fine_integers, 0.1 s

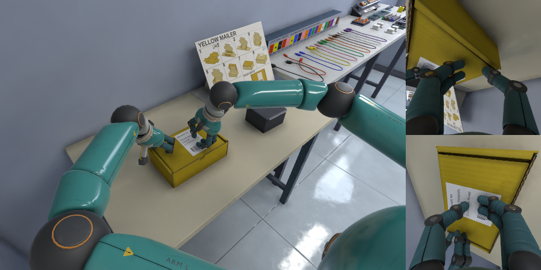R 627 127 894, 38 13 -92, -86 -33 -40, 15, tips 0 -17 145, 12 15 146, -12 15 146. L 647 252 894, 35 -36 -87, 62 78 -8, 30, tips 0 24 145, 12 -23 146, -12 -23 146. Base. Camera 114 376 1444, 65 -34 -68, -46 -89 0
62741,12692,89367,-23001,15842,-3428,1459,0,-1655,14500,1152,1515,14607,-1151,1513,14595,64693,25234,89430,8517,25173,-3300,3008,0,2443,14534,1151,-2289,14631,-1151,-2261,14640,0,0,0

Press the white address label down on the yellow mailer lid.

65526,13170,89284,-22702,15642,-3698,1569,0,-1664,14498,1152,1558,14641,-1152,1649,14648,64697,25343,88928,8570,25220,-3281,2970,0,2472,14500,1152,-2343,14690,-1152,-2262,14633,1,7,1
